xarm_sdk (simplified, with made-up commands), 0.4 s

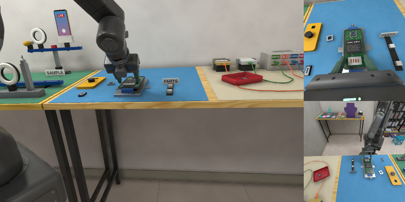R 543 29 916, 56 36 -74, 53 -85 -1, 59. Camera 23 -518 1100, 72 61 -35, 63 -78 -6
arm.set_servo_cartesian([542.6, 29.1, 916.2, -179.5, -42.0, 31.9])
arm.set_gripper_position(454)

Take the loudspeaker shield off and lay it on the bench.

arm.set_servo_cartesian([542.4, 29.1, 908.2, -179.5, -42.0, 31.5])
arm.set_gripper_position(307)
